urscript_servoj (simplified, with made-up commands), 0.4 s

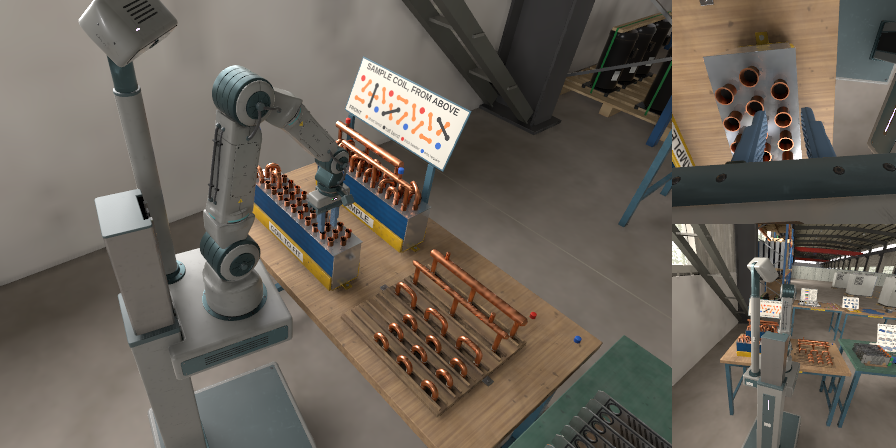R joints -11 4 6 135 -1 41 96, 367 90 206, 0 0 -100, -98 -19 0, 34. Torso joints 536. Base. Camera -142 -850 1097, 38 67 -64, 89 -45 6
servoj([-0.1915, 0.0706, 0.0968, 2.3627, -0.0104, 0.7129, 1.6747])
rq_move(177)
set_torso([0.536])
set_base([0.000, 0.000, 0.0000])

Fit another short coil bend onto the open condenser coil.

servoj([-0.0064, 0.1089, -0.0391, 2.3952, 0.0043, 0.6452, 1.3420])
set_base([0.000, 0.000, 0.0001])
